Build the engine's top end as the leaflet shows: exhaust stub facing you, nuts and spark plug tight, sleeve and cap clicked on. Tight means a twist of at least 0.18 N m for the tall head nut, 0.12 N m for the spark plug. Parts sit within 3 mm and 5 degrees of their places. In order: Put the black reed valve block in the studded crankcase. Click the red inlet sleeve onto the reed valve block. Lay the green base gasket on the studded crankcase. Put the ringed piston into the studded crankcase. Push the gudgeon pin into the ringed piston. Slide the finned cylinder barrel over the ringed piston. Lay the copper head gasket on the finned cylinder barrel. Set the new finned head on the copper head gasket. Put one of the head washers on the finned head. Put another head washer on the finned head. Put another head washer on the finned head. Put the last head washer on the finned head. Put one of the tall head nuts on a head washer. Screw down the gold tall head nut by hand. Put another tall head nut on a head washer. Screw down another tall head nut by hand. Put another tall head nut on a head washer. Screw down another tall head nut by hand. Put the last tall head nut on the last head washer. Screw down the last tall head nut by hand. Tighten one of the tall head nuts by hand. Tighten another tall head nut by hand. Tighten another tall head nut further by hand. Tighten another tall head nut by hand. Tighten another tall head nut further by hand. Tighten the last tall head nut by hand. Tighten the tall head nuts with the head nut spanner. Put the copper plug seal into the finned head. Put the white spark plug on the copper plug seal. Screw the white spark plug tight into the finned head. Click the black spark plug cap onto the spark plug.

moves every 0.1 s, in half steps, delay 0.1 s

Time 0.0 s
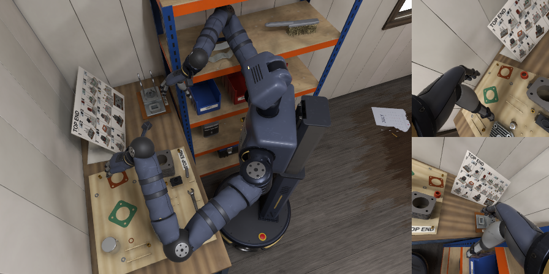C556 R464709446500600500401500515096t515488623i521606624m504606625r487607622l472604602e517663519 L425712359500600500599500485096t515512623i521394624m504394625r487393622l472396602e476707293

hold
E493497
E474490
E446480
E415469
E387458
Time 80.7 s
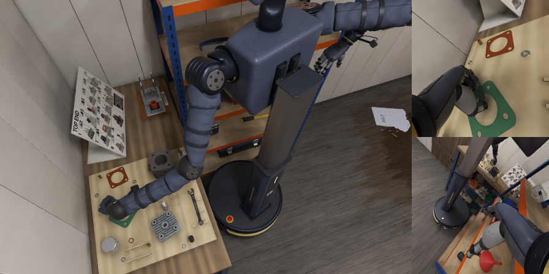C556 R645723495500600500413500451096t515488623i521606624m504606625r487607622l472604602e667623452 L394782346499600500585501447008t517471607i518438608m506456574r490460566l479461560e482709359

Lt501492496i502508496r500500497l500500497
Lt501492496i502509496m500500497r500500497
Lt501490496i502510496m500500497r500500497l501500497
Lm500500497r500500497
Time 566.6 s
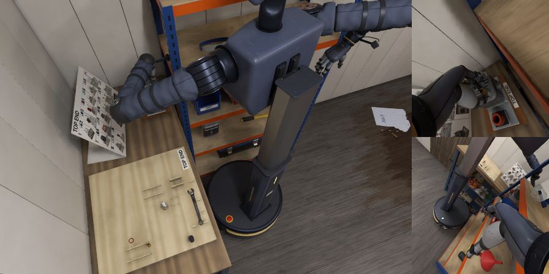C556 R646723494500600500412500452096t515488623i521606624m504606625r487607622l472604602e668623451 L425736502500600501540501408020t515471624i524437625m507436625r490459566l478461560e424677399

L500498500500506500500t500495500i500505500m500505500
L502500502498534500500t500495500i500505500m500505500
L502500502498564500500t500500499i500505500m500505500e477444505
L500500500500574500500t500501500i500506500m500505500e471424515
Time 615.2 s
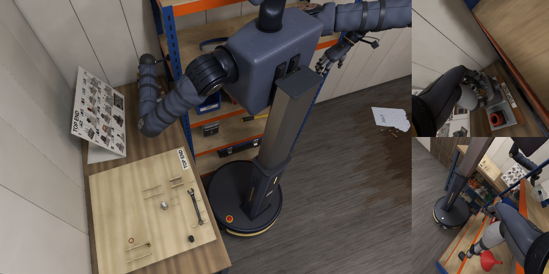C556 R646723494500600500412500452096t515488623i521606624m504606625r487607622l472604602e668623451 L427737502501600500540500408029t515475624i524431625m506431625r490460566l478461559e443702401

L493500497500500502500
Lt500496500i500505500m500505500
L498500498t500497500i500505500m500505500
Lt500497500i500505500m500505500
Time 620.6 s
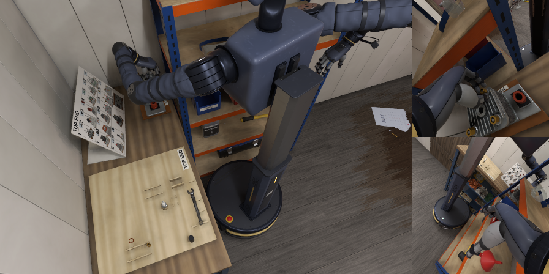C556 R646723494500600500412500452096t515488623i521606624m504606625r487607622l472604602e668623451 L426737502501600500404501471016t519471624i525437626m506442624r490458557l478459552e433685428

Lt497503500m501491501r500501506l500501505
Lt499498500i500499500m500501501
Lr500501505l500500503
Lr500500502
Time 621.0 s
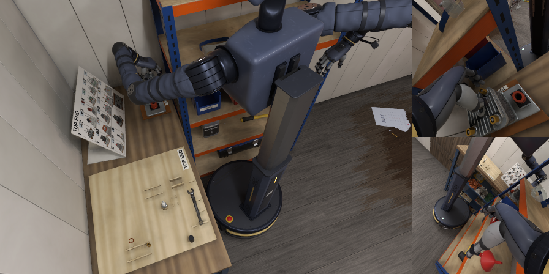C556 R646723494500600500412500452096t515488623i521606624m504606625r487607622l472604602e668623451 L426737502501600500404501470032t516476624i524430625m506429625r490459564l478461558e433685428

L500494500t499500500i500501500m500501500r500500502l501500501
L502488500
L502480500500500502500
L500470500
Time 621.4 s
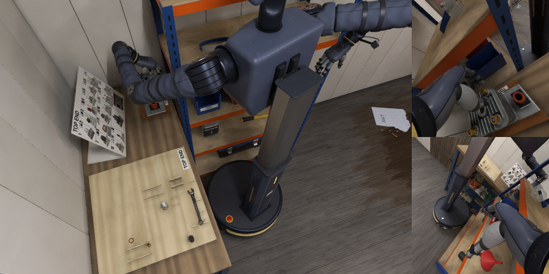C556 R646723494500600500412500452096t515488623i521606624m504606625r487607622l472604602e668623451 L426735502501600500405501470030t515476624i524431625m506430625r490459566l479461559e432685427

L500474500
hold
hold
L500500500
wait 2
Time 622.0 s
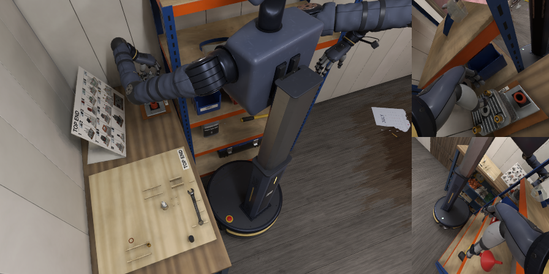C556 R646723494500600500412500452096t515488623i521606624m504606625r487607622l472604602e668623451 L426731502500600500405500470030t515476624i524431625m506430625r490459566l479461559e431684427

hold
L502494498500488500500
L503488495500476500500
L502484491500470500500
L504484489500466500500
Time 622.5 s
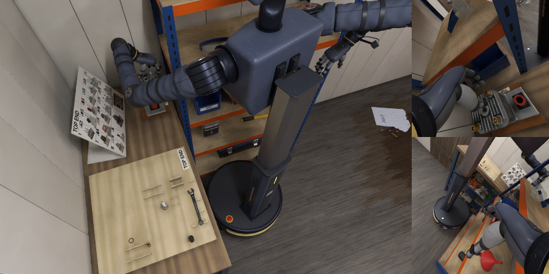C556 R646723494500600500412500452096t515488623i521606624m504606625r487607622l472604602e668623451 L426729501500600500409500460030t515476624i524431625m506430625r490459566l479461559e431684424

L503490485500462500500
L505494485500462500500
L506498482500464498500
L507500478500464498500
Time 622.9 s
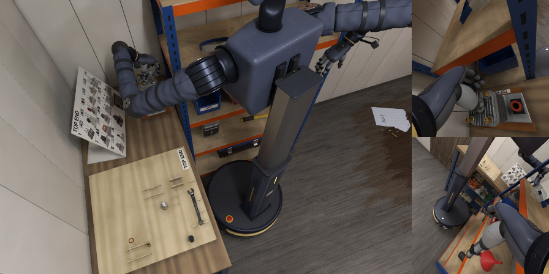C556 R646723494500600500412500452096t515488623i521606624m504606625r487607622l472604602e668623451 L427727498500600500423500436030t515476624i524431625m506430625r490459566l479461559e430687413

L508504473500464500500
L508508472500464500500
L509510469502464500500
L509512467502462500500
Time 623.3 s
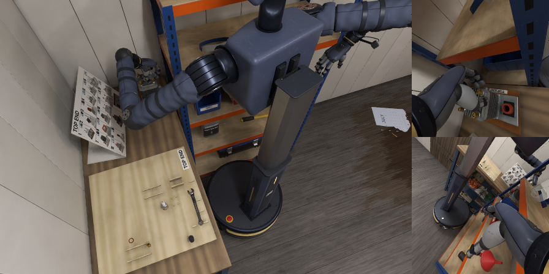C556 R646723494500600500412500452096t515488623i521606624m504606625r487607622l472604602e668623451 L429728493500600499441500419030t515476624i524431625m506430625r490459566l479461559e431689401

L508512465500462500500
L510514463500464500500
L509516461500464500500
L509518457500464500500
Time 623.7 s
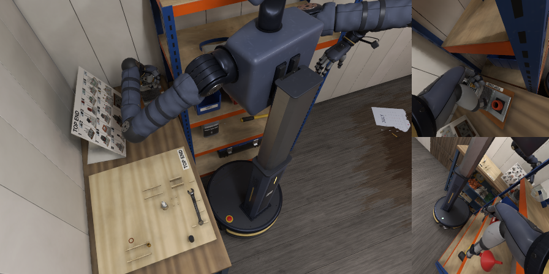C556 R646723494500600500412500452096t515488623i521606624m504606625r487607622l472604602e668623451 L431731485500600500469500405030t515476624i524431625m506430625r490459566l479461559e433689387

L508518455500464500500
L508520453500464500500
L507520451500464500500
L509520449500462500500
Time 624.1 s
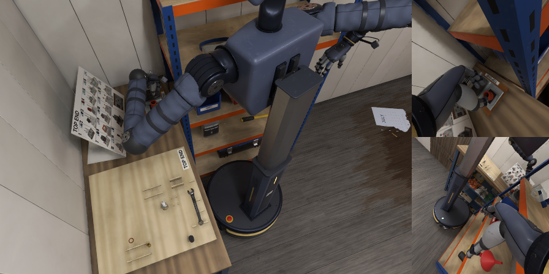C556 R646723494500600500412500452096t515488623i521606624m504606625r487607622l472604602e668623451 L433735475500600500496500400030t515476624i524431625m506430625r490459566l479461559e436687373

L508522445498462500500
L507522443498464500500
L505520439500464500500
L504522437500464500500
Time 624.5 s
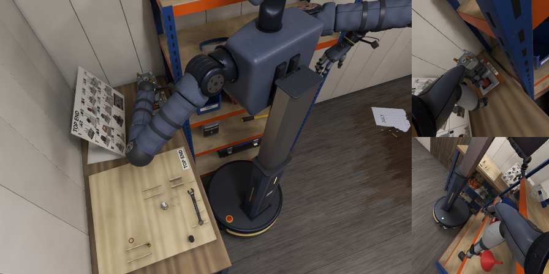C556 R646723494500600500412500452096t515488623i521606624m504606625r487607622l472604602e668623451 L435740463500600500524500403030t515476624i524431625m506430625r490459566l479461559e442685361

L505522433500462500500
L507522431500462500500
L504522429498464500500
L503520425498464500500
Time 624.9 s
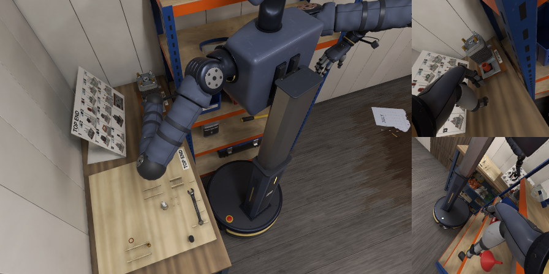C556 R646723494500600500412500452096t515488623i521606624m504606625r487607622l472604602e668623451 L436744448500600501550501413030t515476624i524431625m506430625r490459566l479461559e453684348

L502520421498462498500
L502520418498462500500
L499518414500464500500
L498516412500464500500
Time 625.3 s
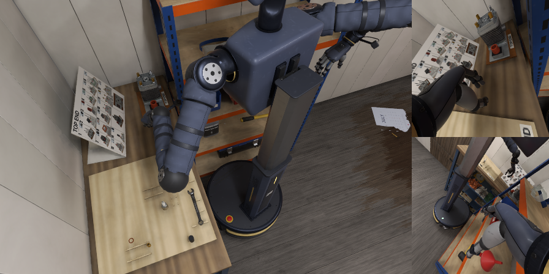C556 R646723494500600500412500452096t515488623i521606624m504606625r487607622l472604602e668623451 L437748431500600501572500431030t515476624i524431625m506430625r490459566l479461559e472685338

L500516410498464500500e589484469
L499514406498462500500e588480474
L496514402500462500500
L494512401500464500500e599486492
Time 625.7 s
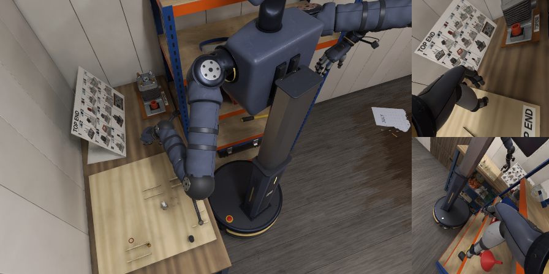C556 R646723494500600500412500452096t515488623i521606624m504606625r487607622l472604602e668623451 L436751410500600501589500454030t515476624i524431625m506430625r490459566l479461559e492681331

L495510399498464500500e612500507
L495508397498464500500e618514524
L494508395498464500500e600510526
L494508395500462500500
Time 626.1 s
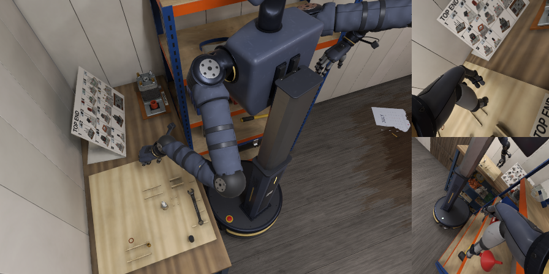C556 R646723494500600500412500452096t515488623i521606624m504606625r487607622l472604602e668623451 L435753388500600501598500479030t515476624i524431625m506430625r490459566l479461559e515680332

L494506393500462500500
L494506393498464500500
L494506393498464500500
L494504395500462500500
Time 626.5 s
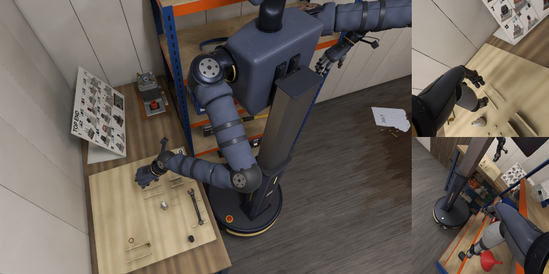C556 R646723494500600500412500452096t515488623i521606624m504606625r487607622l472604602e668623451 L434754365500600500600500507030t515476624i524431625m506430625r490459566l479461559e527678334

L497504398500462500500
L498506400500464500500
L496508402498464500500
L497508404498464500500
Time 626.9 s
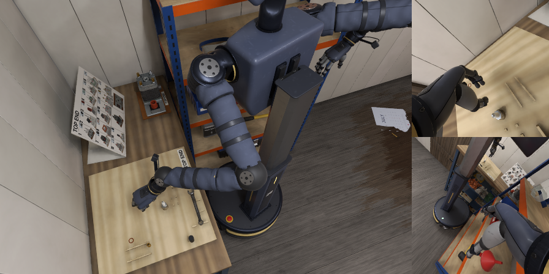C556 R646723494500600500412500452096t515488623i521606624m504606625r487607622l472604602e668623451 L434756342500600501594500534030t515476624i524431625m506430625r490459566l479461559e530677335

L499510408498462500500e497510505
L501512414500462500500e493514504
L502514420500464500500
L503514425498464500500
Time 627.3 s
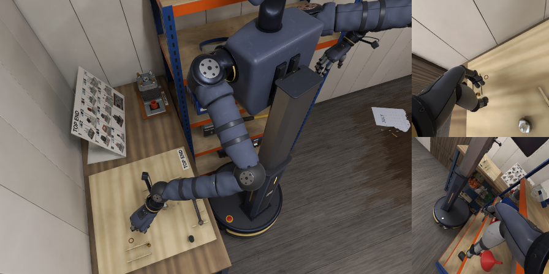C556 R646723494500600500412500452096t515488623i521606624m504606625r487607622l472604602e668623451 L434758322500600501580500559030t515476624i524431625m506430625r490459566l479461559e530679336

L504516437498468500500
L505518450500472500500
L504518464498476500500
L501516477498482500500
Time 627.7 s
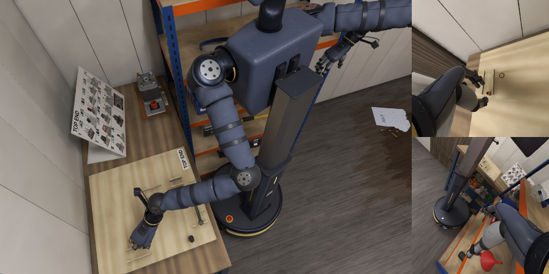C556 R646723494500600500412500452096t515488623i521606624m504606625r487607622l472604602e668623451 L435762309499600501565500576030t515476624i524431625m506430625r490459566l479461559e527684339

L502510489500490498500
L499504496
hold
hold
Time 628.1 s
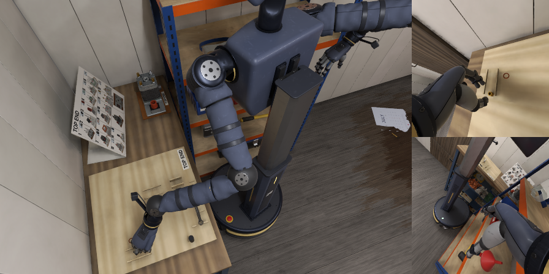C556 R646723494500600500412500452096t515488623i521606624m504606625r487607622l472604602e668623451 L435764307500600501560500580030t515476624i524431625m506430625r490459566l479461559e525687340

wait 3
L500518502498504500500
L500538500498510500500
L500550500500508500500
L498550500500506500500
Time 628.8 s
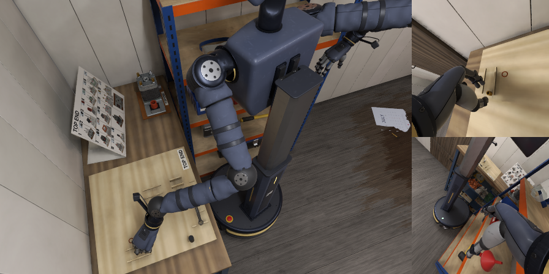C556 R646723494500600500412500452096t515488623i521606624m504606625r487607622l472604602e668624451 L436768307500600500562500578030t515476624i524431625m506430625r490459566l479461559e525689341

L498542502
L500530502
L500516500
hold
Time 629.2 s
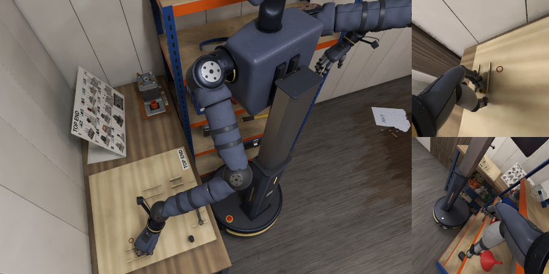C556 R646723494500600500412500452096t515488623i521606624m504606625r487607622l472604602e668623451 L435777307500600500564500576030t515476624i524431625m506430625r490459566l479461559e522693343

hold
hold
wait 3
Lt500496500i500505500m500505500
hold
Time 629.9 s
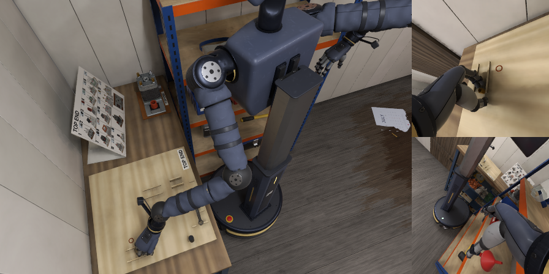C556 R646723494500600500412500452096t515488623i521606624m504606625r487607622l472604602e668623451 L435777307500600500564500576030t515476624i524431625m506430625r490459566l479461559e522693343

Lt500496500i500505500m500505500
Lt500496500i500505500m500505500
Li500505500m500505500
Lt500496500i500506500m500505500
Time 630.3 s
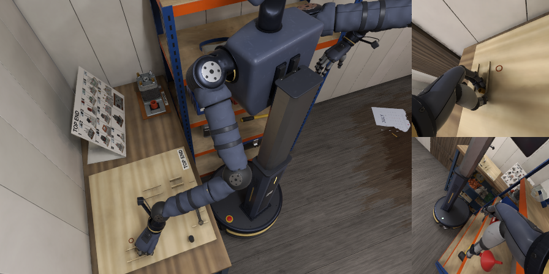C556 R646723494500600500412500452096t515488623i521606624m504606625r487607622l472604602e668623451 L435777307500600500564500577021t515472624i524437626m506436625r490459566l479461559e522693343

Lt500496500i500506500m500505500
Lt500496500i500500499m500505500
Lt500496500m500505500
Lt500500499i499503499m500501499
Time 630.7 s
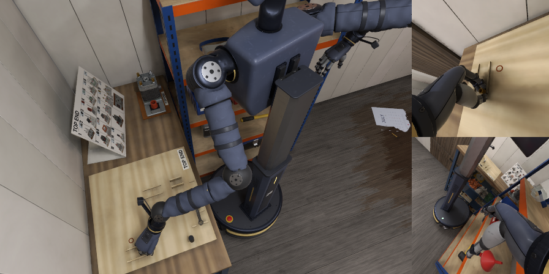C556 R646723494500600500412500452096t515488623i521606624m504606625r487607622l472604602e668623451 L435777307500600500564500577010t515467624i524442626m506443626r490459566l479461559e522693343

Lt500496498i499506499m500501498r500500499
Lt501491497i499509498m500503497r500500497l500500497
Lt501489497m500504498
Lt501489497m500504499r500500497
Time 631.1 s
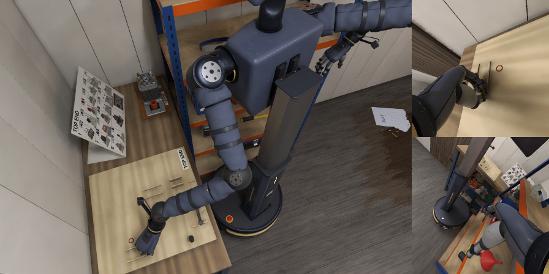C556 R646723494500600500412500452096t515488623i521606624m504606625r487607622l472604602e668623451 L435777307500600500564500577006t515465623i524443625m506445624r490459565l479461558e522693343

Lt501489496i498509497r500500497l501499498
Lt502487496i497510497m500505498l501499498
Lm500506497r500500497l501499498
Li498511496l500500498
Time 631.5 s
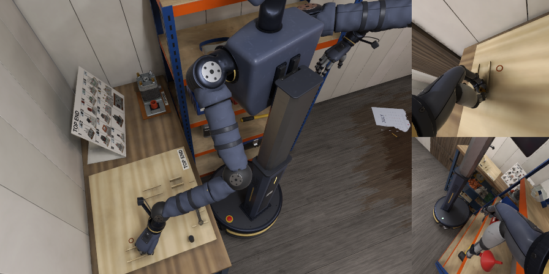C556 R646723494500600500412500452096t515488623i521606624m504606625r487607622l472604602e668623451 L436777307500600500564500577005t515464623i524443626m506446625r490460561l479460555e522693343

Li498511496r500499497l500500498
L500498502
L500494502r500499498l500499498
L498490502
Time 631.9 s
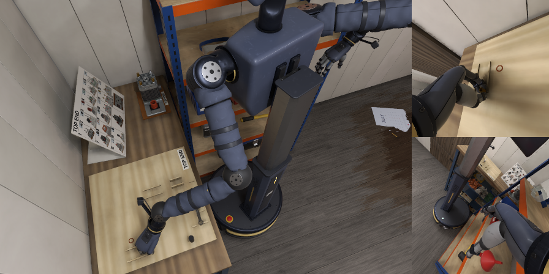C556 R646723493500600500412500452096t515488623i521606624m504606625r487607622l472604602e668624451 L436777307500600500564500577005t516464623i524443626m507446624r490459558l479460553e522693343

L498484500t501489496i498509496m499504498r500499498
L498468502t501491497i498508497m499503499l500499499e509478486
L498442502t501492497r500499499
L497418505500502500500m500502499
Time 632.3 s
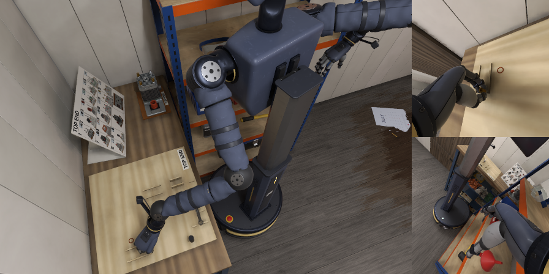C556 R646723494500600500412500452096t515488623i521606624m504606625r487607622l472604602e668624451 L435773308500600500564500576004t515464623i524444625m506446624r490458556l478458551e523691342

L492404512500504500500t500491497
L485400524500506500500t501489497i498508497m500503498e519476492
L477402536500508500500t501488496i498509497m500504498e513508511
L470410550502512500500t501487496i498510496m500505498e503530522
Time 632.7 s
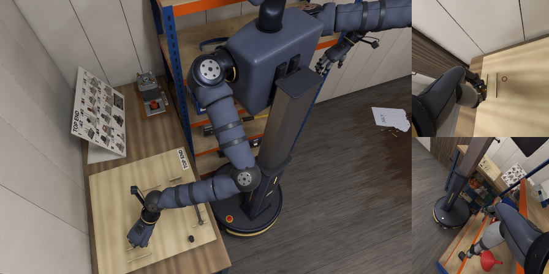C556 R646723493500600500412500452096t515488623i521606624m504606625r487607622l472604602e668623451 L433753310499600499566501575004t515464623i524444625m506446624r490458556l478458551e527683338

L467416561502514500500e489538523
L465424570500514500500t501487496i497510496m500506498e479524509
L464432576500516500500
L463440580500518498500
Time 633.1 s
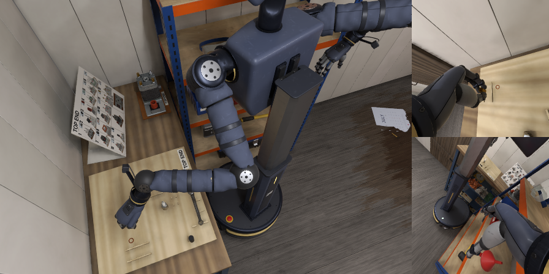C556 R646723494500600500412500452096t515488623i521606624m504606625r487607622l472604602e668623451 L426735323499600500573501568003t515463623i524445625m506446625r490458556l478458551e526689342

L464446584500518498500
L466452592502518500500t501485495i498509497m500506497e448516498
L467454596502518500500e443532509
L467458596500518500500t501488496i498509497m500505497
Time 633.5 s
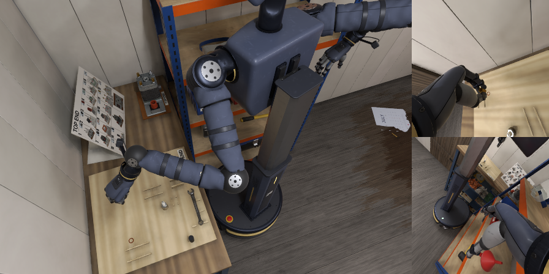C556 R646723493500600500412500452096t515488623i521606624m504606625r487607622l472604602e668623451 L419722341500600500582501558003t516463624i524444625m506447625r490458556l478458551e517690339

L469462597500520500500t500491497i498508497m500504497
L473464598502520500500t500489496i498509497m500505497
L475466598502518500500t500487495i498510496m499506497
L476468602500518500500t500486495e413492497
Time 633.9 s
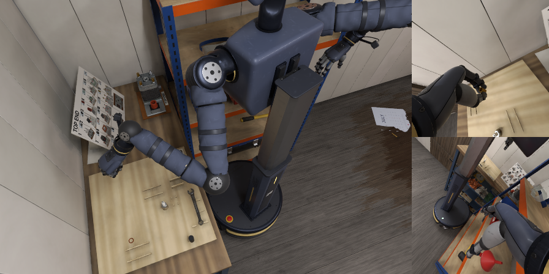C556 R646723494500600500412500452096t515488623i521606624m504606625r487607622l472604602e668623451 L412714363499600500589501545003t516463624i524444626m506446625r490458556l478458551e502694339

L479472603500520500500i497510496e408480494
L481476605500520500500t501486495i497509497e406482503
L483478604502520500500e404488518
L485478606502520500500e401486527
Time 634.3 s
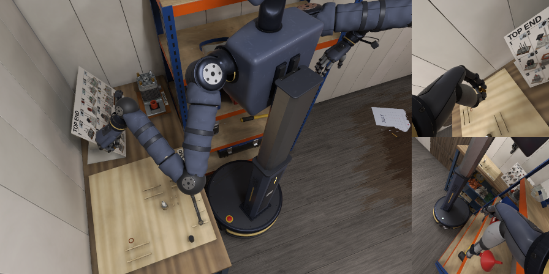C556 R646723494500600500412500452096t515488623i521606624m504606625r487607622l472604602e668623451 L407708385499600499595501532002t515463623i524444626m505446624r490458556l478458551e482691339

L488480607502520498500e400482531
L490484609500520500500e402476537
L492486609500522500500e407470542
L496488608502522500500e410464545
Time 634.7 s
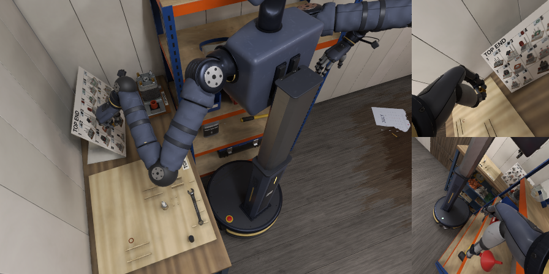C556 R646723494500600500412500452096t515488623i521606624m504606625r487607622l472604602e668623451 L404704406500600500598500519002t515463623i524444626m505446624r490458556l478458551e460687345

L498490609502522500500
L502494608502520500500
L503496604502520500500
L505498601502520500500e447490572
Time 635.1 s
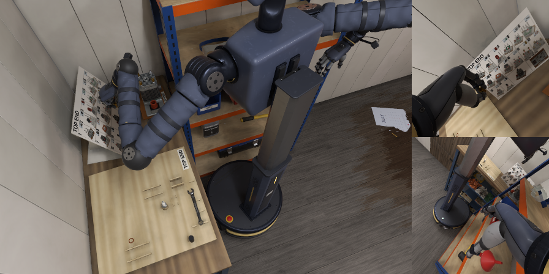C556 R646723494500600500412500452096t515488623i521606624m504606625r487607622l472604602e668624451 L403702429499600499600501503002t515463623i524444626m505447624r490458556l478458551e440677356

L506502605504520499500
L511506610504522499500
L515508611502524500500
L518510613502524500500
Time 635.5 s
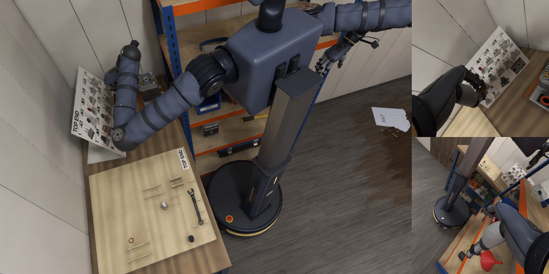C556 R646723494500600500412500452096t515488623i521606624m504606625r487607622l472604602e668623451 L404702454500600499599500487002t515463623i524444626m505447624r490458556l478458551e431679374

L520516612502524500500
L523520610502524500500
L527524607502524500500
L528528604502524500500
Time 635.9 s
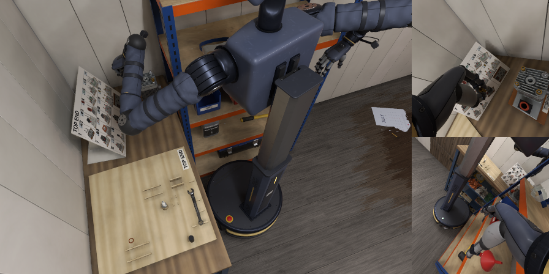C556 R646723494500600500412500452096t515488623i521606624m504606625r487607622l472604602e668623451 L408705478500600499595500470002t515463623i524444626m505447624r490458556l478458551e430687395

L532534602502524502500
L533542599502526502500
L534550593502526500500
L533556583502526500500
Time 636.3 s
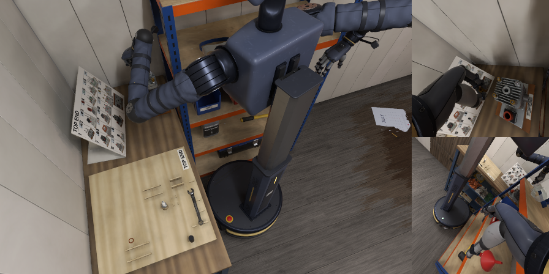C556 R646723494500600500412500452096t515488623i521606624m504606625r487607622l472604602e668623451 L413713500500600499589500454002t515463623i524444626m505447624r490458556l478458551e433691412

L530560569502524500500
L526560551502522500500
L520556532504518499500
L512544518504514499500
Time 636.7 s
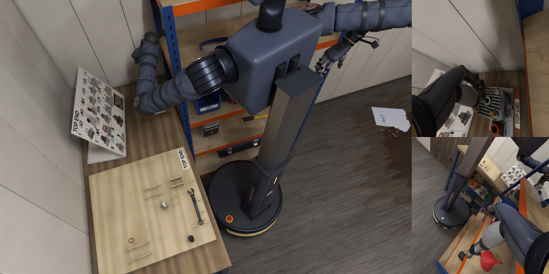C556 R646723494500600500412500452096t515488623i521606624m504606625r487607622l472604602e668623451 L419725515500600499579499439002t515463623i524444626m505447624r490458556l478458551e438694421

L506524507502508500500
Lt500492497i498508497m501504498r499499500
Lm501503499
hold
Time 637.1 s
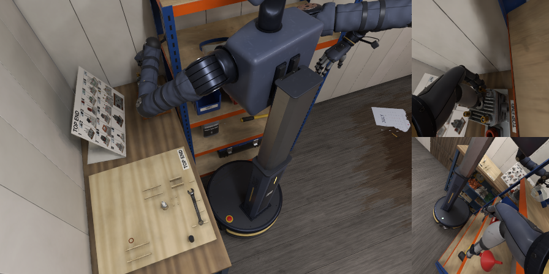C556 R646723494500600500412500452096t515488623i521606624m504606625r487607622l472604602e668623451 L421731517500600500575500434003t515463623i524444626m505446624r490457556l478458551e439696421

hold
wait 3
L500502500
L502506498
L503510495
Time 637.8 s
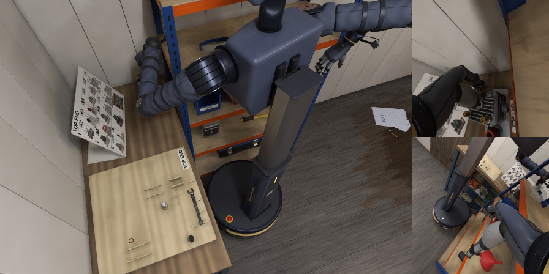C556 R646723494500600500412500452096t515488623i521606624m504606625r487607622l472604602e668623451 L421731517500600500575500434003t515463623i524444626m506446625r489457556l478458550e439696420

L501510496
L500512498
L500512500
L500514500t501490497m500504498
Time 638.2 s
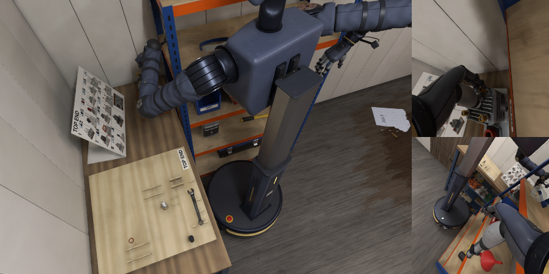C556 R646723494500600500412500452096t515488623i521606624m504606625r487607622l472604602e668623451 L421733516500600501575500434003t515464623i524445626m506446625r489457556l478458550e440697420

L500500500t501487496i498508497m500505497
hold
hold
Lt501488496
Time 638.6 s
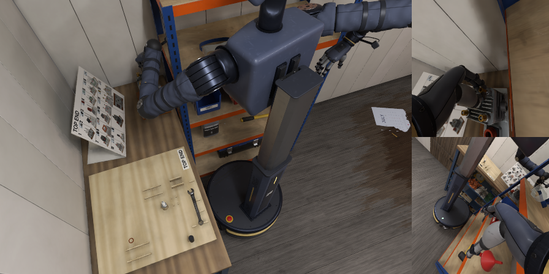C556 R646723494500600500412500452096t515488623i521606624m504606625r487607622l472604602e668624451 L421733516500600500575500434003t515463623i525445626m506446625r489457556l478458550e440697420

hold
L500500500
Lt501491497i498506497m500504498
hold
